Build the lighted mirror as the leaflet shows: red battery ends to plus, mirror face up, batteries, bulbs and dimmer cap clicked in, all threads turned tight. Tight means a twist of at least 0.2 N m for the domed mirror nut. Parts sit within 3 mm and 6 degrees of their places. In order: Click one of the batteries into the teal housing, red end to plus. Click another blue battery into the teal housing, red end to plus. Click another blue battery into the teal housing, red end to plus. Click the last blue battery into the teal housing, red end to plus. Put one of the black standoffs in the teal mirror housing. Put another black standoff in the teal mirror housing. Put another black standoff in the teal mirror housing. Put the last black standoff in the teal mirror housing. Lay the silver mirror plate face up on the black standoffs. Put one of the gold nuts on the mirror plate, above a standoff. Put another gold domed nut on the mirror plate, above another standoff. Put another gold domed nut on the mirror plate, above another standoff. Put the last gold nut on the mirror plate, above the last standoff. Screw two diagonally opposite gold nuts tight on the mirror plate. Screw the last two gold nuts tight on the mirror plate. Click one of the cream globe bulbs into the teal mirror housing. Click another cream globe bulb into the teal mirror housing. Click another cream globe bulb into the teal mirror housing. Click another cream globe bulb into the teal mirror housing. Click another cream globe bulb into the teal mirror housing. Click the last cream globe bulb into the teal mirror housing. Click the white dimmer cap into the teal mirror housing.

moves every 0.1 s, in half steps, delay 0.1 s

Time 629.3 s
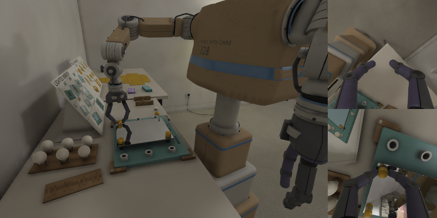C523 R448591425500600500594500533019t500482646i500518646e458493470 L556564306500600500456500410030t500524646i500477647e599482280

R502498502500610500500
R502498502500608500500
R503498504500610500500
R502498502500610500500
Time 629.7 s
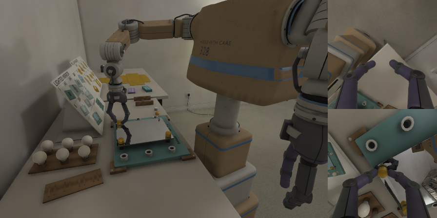C523 R448591425500600500589500455019t500482646i500518646e458497471 L556564306500600500456500410030t500524646i500477647e599482280

R502498502500612500500
R502498502500612500500e502506500
R502498502498610500500e500498498
R502498502500608500500e499494494
